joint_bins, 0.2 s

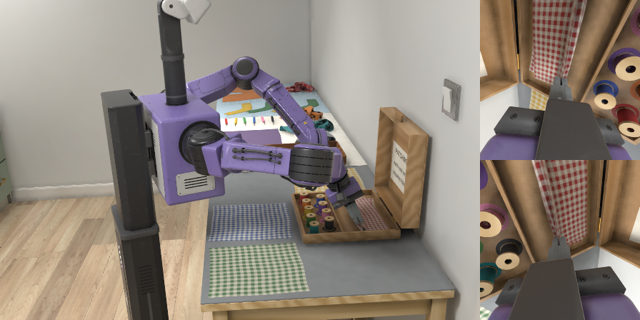R joints 101 61 62 121 -100 -80 19, 504 -253 44, 42 -13 -90, 86 -26 44, 2. L joints 115 -6 46 84 -72 -46 -6, 558 -71 45, 42 -12 -90, -86 26 -43, 2. Torso joints 669. Base. Camera -271 -1486 762, 30 89 -34, 94 -34 -5

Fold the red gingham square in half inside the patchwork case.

127 128 126 131 126 127 132 3 129 128 126 132 125 131 132 0 128 128 128 128
